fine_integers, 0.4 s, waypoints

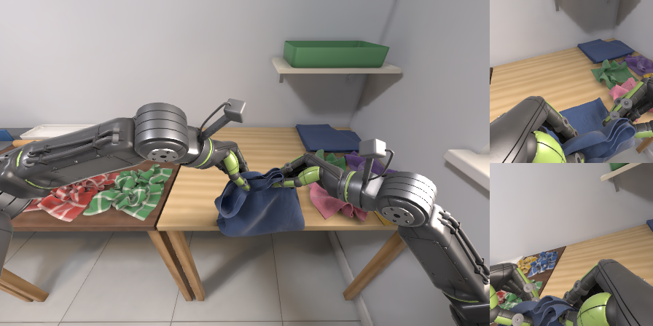R 426 -73 1023, 9 88 -47, 100 -8 5, 1, tips 15 35 126, 23 50 126, 1 50 126, -13 47 122, -27 49 110. L 424 -4 1020, -10 -50 -86, -100 5 8, 2, tips 14 -30 123, 21 -47 125, 6 -47 125, -12 -47 122, -28 -89 109. Base. Head 0 38. Camera 108 -1 1317, 79 0 -62, 0 -100 0
42585,-7262,102336,-16177,-15400,-10291,52,1522,3488,12566,2283,5050,12578,136,5032,12629,-1294,4736,12173,-2720,4912,10956,42421,-444,101965,18580,-19198,4184,236,1422,-3006,12346,2108,-4736,12451,648,-4748,12540,-1207,-4735,12196,-2769,-8870,10938,0,0,0,-12,6622

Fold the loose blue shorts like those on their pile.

44524,-7410,101912,-16095,-15569,-9965,0,1927,7045,10963,1852,3164,11707,447,3972,12040,-1283,4689,12151,-2711,4908,10955,44097,-328,101386,18621,-19194,4012,0,1802,-5610,11355,1889,-3142,11634,498,-3810,12008,-1205,-4714,12186,-2750,-8884,10965,-14,-2,0,-13,6622
